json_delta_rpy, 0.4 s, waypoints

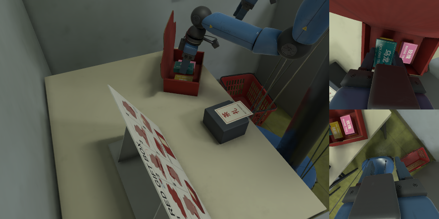R 289 -201 1007, 34 0 -94, 0 -100 0, 61. L 479 52 897, 22 1 -98, 1 -100 -1, 51. Base. Camera 378 922 1537, 14 -68 -72, -98 -21 0

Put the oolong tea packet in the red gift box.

{"right": {"position": {"x": -0.2, "y": 0.6, "z": 0.4}}, "left": {"position": {"x": 1.3, "y": -4.6, "z": -1.6}, "rotation": {"roll": -0.4, "pitch": -0.1, "yaw": -0.2}, "grip": 0.52}, "base": {"forward": 0.1, "left": -0.1, "turn_left": 0.0}}
